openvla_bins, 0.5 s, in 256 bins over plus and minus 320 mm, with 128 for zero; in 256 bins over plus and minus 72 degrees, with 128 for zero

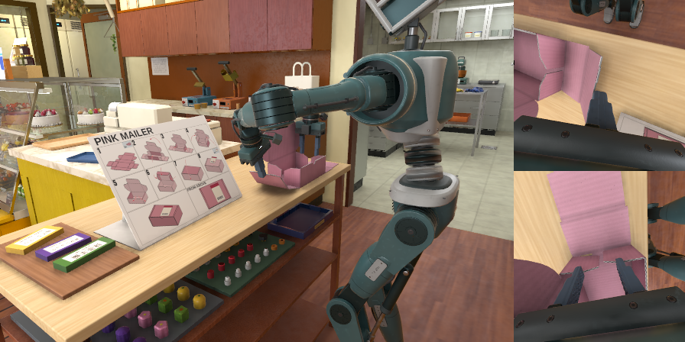R 212 -79 1436, 1 96 30, 83 16 -54, 53. L 16 8 1164, 24 79 57, -53 60 -61, 0. Base. Camera 430, -2 -96 -29

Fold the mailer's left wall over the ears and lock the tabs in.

128 128 128 128 128 128 127 136 113 136 158 134 108 56 128 128 128
